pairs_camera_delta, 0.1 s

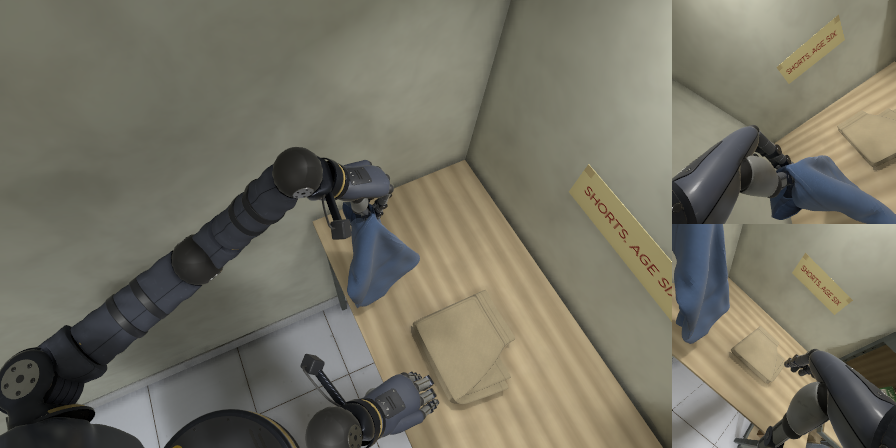R 97 303 777, 9 46 89, 86 -48 16, 96, tips 15 -12 123, 21 106 124, 4 106 125, -13 107 122, -28 104 102. L 68 -21 827, 12 44 89, -90 43 -9, 0, tips 14 -38 125, 22 -51 126, 6 -52 127, -13 -47 122, -27 -49 109. Base. Camera 1916, -9 -46 -89

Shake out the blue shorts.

R: position x=+0 y=+0 z=+0 | L: position x=+0 y=+0 z=+0 thumb thumb_x=+5 thumb_y=-39 thumb_z=-20 index index_x=-3 index_y=+23 index_z=-11 middle middle_x=-1 middle_y=+12 middle_z=-7 ring ring_x=+0 ring_y=+0 ring_z=-1 little little_x=+0 little_y=+0 little_z=+0
